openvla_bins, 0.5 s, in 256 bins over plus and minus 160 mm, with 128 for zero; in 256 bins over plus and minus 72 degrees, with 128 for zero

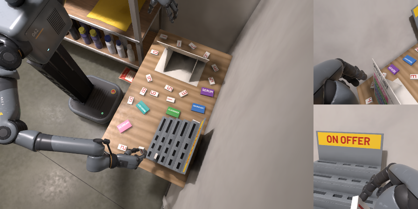R -77 232 935, 46 -19 87, 85 37 -37, 12, tips 15 27 123, 25 66 124, 6 45 63, -14 43 56. L 21 -416 887, 0 31 95, -93 -36 12, 96, tips 17 13 122, 29 -106 123, 6 -107 125, -18 -107 121. Base. Camera 1145, 0 -31 -95

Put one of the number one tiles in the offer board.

149 102 150 150 178 144 0 128 128 128 128 128 128 128 128 128 128 128 128 128 128 128 128 128 128 255 128 128 128 128 128 128 128 128 128 128 128 128 128 128 128
